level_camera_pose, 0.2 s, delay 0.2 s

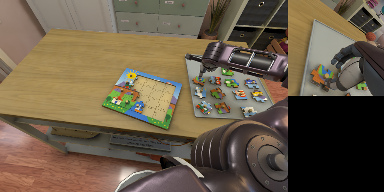R 262 468 455, 0 100 0, 51 0 86, 31, tips 12 17 105, 20 61 106, 5 61 105, -9 34 56, -18 33 50. Base. Head -34 55. Camera 534, 0 82 57, 100 0 0
R565617364500600500551500586031t500500500i500500500m500500500r500500500l500500500 B500500500 E500500

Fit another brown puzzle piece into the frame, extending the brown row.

R567620364500600500553500585031t500499500i500501500m500501500r500500499
